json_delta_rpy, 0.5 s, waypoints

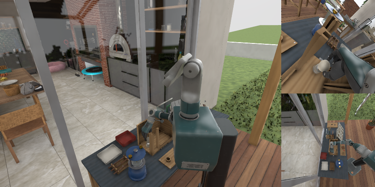R 286 -499 861, 2 2 -100, 56 83 3, 22, tips 12 20 125, 18 70 125, 6 45 70, -10 42 62, -21 40 56. Base. Camera 159 577 1803, 14 -89 -43, -99 -13 -5

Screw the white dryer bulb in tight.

{"arm": {"position": {"x": -1.4, "y": 0.6, "z": 0.2}, "grip": 0.32, "thumb": {"thumb_x": -4.6, "thumb_y": -5.0, "thumb_z": 0.0}, "index": {"index_x": 3.6, "index_y": 4.4, "index_z": 0.1}, "middle": {"middle_x": 0.0, "middle_y": 0.0, "middle_z": -0.7}, "ring": {"ring_x": 0.0, "ring_y": 0.0, "ring_z": -0.8}, "little": {"little_x": -0.5, "little_y": 0.1, "little_z": -0.6}}}
